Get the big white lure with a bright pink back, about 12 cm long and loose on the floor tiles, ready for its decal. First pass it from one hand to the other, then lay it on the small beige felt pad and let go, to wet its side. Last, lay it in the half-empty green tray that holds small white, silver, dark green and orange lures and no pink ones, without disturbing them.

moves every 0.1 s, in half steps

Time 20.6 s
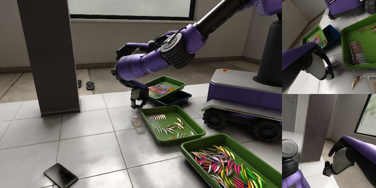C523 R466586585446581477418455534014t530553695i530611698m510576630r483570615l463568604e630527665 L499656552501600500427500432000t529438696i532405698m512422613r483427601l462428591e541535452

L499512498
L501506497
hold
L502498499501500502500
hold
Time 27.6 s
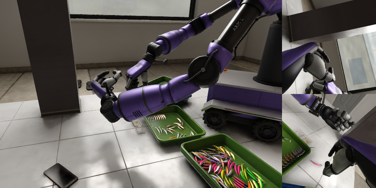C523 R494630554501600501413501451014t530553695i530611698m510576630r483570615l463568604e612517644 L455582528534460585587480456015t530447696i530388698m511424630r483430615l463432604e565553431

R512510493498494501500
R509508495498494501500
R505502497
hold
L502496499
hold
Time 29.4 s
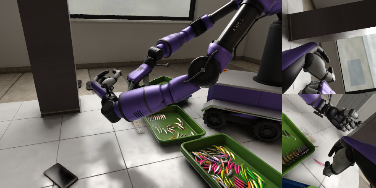C523 R498638551501600500415501447014t530553695i530611698m510576630r483570615l463568604e613520642 L455582528533457584587479456015t530447696i530388698m511424630r483430615l463432604e566553432

R518548483
R517556482499498503500
R515560485e506526452
R509554495
R505542497499500503500
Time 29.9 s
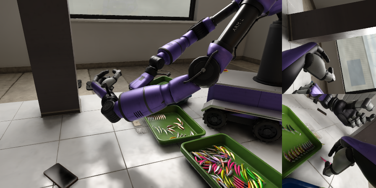C523 R501654548501600500416501445014t530553695i530611698m510576630r483570615l463568604e615526633 L455582528533457584587479456015t530447696i530388698m511424630r483430615l463432604e566553432

R503532501
R502520499
R502510499
R503504501
hold
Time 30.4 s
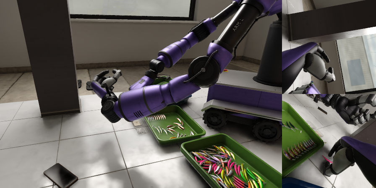C523 R500658548501600499416500445014t530553695i530611698m510576630r483570615l463568604e616528629 L455582528533457584587479456015t530447696i530388698m511424630r483430615l463432604e566553432

hold
R504498500i499501500
Rt500504500i500496500
Rt500505500
hold
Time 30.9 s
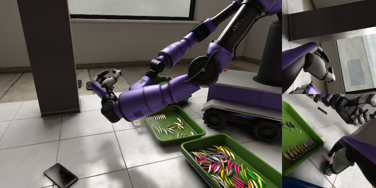C523 R500658548500600499416500445010t530556696i530609698m510575630r483570615l463568604e616528629 L455582528533457584587479456015t530447696i530388698m511424630r483430615l463432604e565553432

Rt500503500i500495500m500501500
hold
Ri500495500
Rt500502500i501495500
Rt500502500i501495500
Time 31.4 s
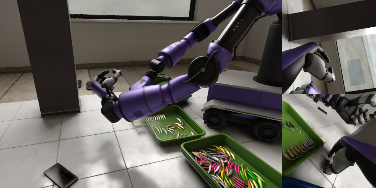C523 R500658548500600499416500445004t530560696i531604698m511576629r483570615l463568604e616528629 L455582528533457584587479456015t530447696i530388698m511424630r483430615l463432604e565553432

Rt499503500i501495500m499500501
Rt500503500i501495500
Rt500503500i501495500
Rt500503500i501495500
Rt500504500i501495500
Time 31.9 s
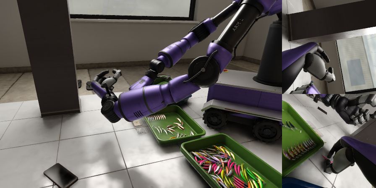C523 R500658548500600499416500445000t529564696i533598698m510576630r483570615l463568604e616528629 L455582528533457584587479456015t530447696i530388698m511424630r483430615l463432604e566553432

Rt500504500i501495500
Rt500500499i500499499
Rt500502498i499498498m500501497r499501497l500500497
Ri499497498m501499494r500500495l501501495
Rt501503499m501499494r500500495
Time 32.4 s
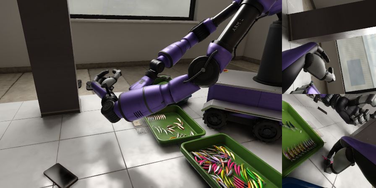C523 R501658548500600499416500445000t529564695i532597698m511576626r483570612l463569601e616528629 L455582528533457584587479456015t530447696i530388698m511424630r483430615l463432604e566553432

Rm501500494r500500495l501501496
Rm500500494r500501495l501501496
Rm500500494r500501495l501501496
R503496501m500500495r500501495l500501496
R503490501m500501495r499501495l500501496
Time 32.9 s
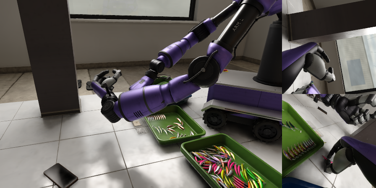C523 R500658548500600500416500445000t529564695i532596698m511576617r483571605l463571595e616528629 L455582528533457584587479456015t530447696i530388698m511424630r483430615l463432604e566553432

R503484501
R504478498t500504499i500496498m500502497r499502497l500501497
R504474498
R504466498
R504458498m500500499r500502499
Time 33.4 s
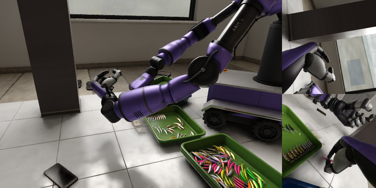C523 R500651548499600500416499446000t529565695i531596698m511578613r482573601l462572591e616527634 L455582528533457584587479455015t530447696i530388698m511424630r483430615l463432604e565553432

R504448498499500498500e491484516
R504444498497502499500e491484521
R503452501493510499500
R504470503487518498500
R501476502484522500500
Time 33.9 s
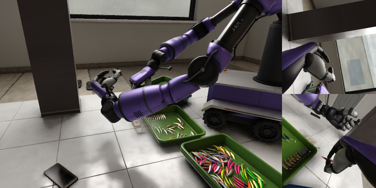C523 R500640548498600493411495455000t529565695i531596698m511578612r483574600l462572591e618526643 L455582529533457584587479455015t530447696i530388698m511424630r483430615l463432604e565553433

R496472502480524501500
R489464501479526502500
R486464503480528504500
R484462500480528504500 L502498499
R479460500478528505500
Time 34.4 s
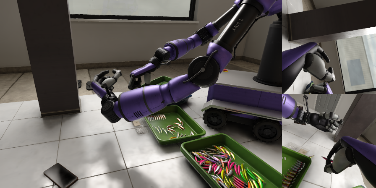C523 R495629548490596475403485482000t529565695i531596698m511578612r483574600l462572591e629536647 L454582528533457584587479455015t530447696i530388698m511424630r483430615l463432604e565553433

R475458500478528505500e526532481 L503500505
R473458501478528505500e524530476 L507502512499500503500
R470456503477528503500e524532469 L510506522
R469456501477526503500 L510508527
R468454504478526505500 L512514535
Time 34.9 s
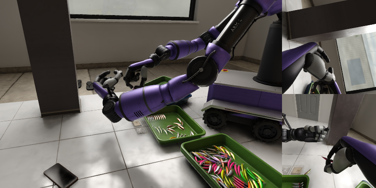C523 R487618548481589459402483508000t529565695i531596698m511578612r483574600l462572591e637544643 L456584533534458584587480455015t530447696i530388698m511424630r483430615l463432604e565553436

R468452508476526506500 L515514540
R471452513475526504500 L518518547
R471452518474526502500 L521522552497500499500
R474452523472526503500 L524524558
R478452530472526503500e521518475 L525526555
